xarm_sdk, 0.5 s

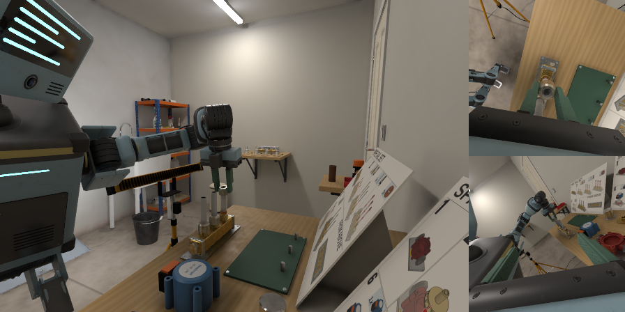R 425 -140 277, 0 100 -7, 92 -3 -39, 110. L 434 445 144, -5 16 -99, 94 33 0, 30. Camera 901 -47 324, -65 75 -13, 76 65 0
right.set_servo_cartesian([425.5, -140.0, 276.9, -100.1, -66.6, 9.4])
right.set_gripper_position(850)
left.set_servo_cartesian([433.7, 444.9, 143.9, 179.7, -9.6, 109.6])
left.set_gripper_position(229)

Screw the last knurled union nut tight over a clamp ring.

right.set_servo_cartesian([425.4, -139.9, 276.9, -100.2, -66.5, 9.5])
left.set_servo_cartesian([433.4, 445.0, 140.2, 179.5, -4.9, 109.6])
left.set_gripper_position(153)
